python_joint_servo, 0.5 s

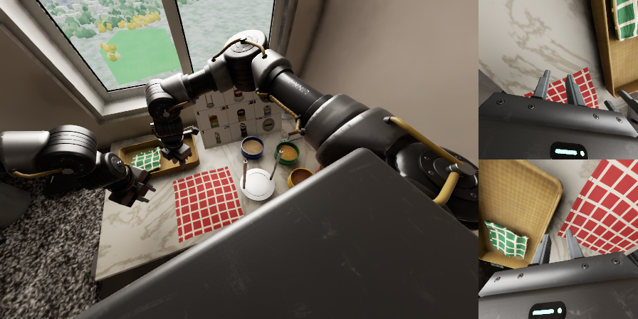R joints 91 3 -107 87 -64 2 56, 518 10 97, 2 16 -99, -89 -45 -9, 30. L joints 100 21 -121 119 -58 -8 44, 445 146 97, 6 -7 -100, 64 -76 9, 30. Torso joints 844. Base. Camera 111 -35 642, 47 -27 -84, -50 -87 0
right.servo_j([1.592, 0.060, -1.862, 1.513, -1.118, 0.033, 0.985])
right.gripper.move(0.030)
left.servo_j([1.754, 0.361, -2.114, 2.074, -1.008, -0.137, 0.774])
left.gripper.move(0.030)
torso.move(0.844)
base.move(0.000, 0.000, 0.000)

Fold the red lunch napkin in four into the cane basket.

right.servo_j([1.615, 0.093, -1.942, 1.595, -1.109, 0.059, 0.666])
left.servo_j([1.706, 0.155, -2.093, 2.218, -1.046, -0.217, 0.727])
torso.move(0.845)
